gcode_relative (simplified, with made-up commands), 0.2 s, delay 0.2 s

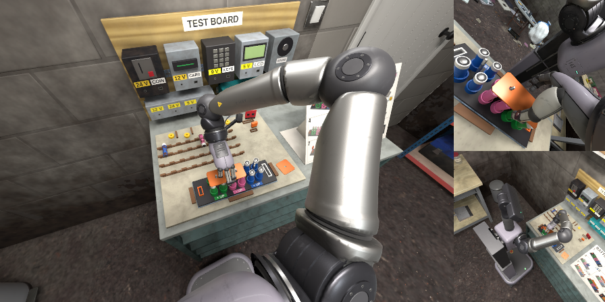R 355 -143 943, -1 0 -100, -99 13 1, 55, tips 12 5 104, 20 73 105, 5 73 105, -8 34 55. Base. Head -25 52. Camera 119 -33 1385, 56 -26 -79, -42 -91 0

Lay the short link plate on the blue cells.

G91 G1 X-3.5 Y-35.6 Z5.5 A0.0 B-0.1 C1.8 S55.1
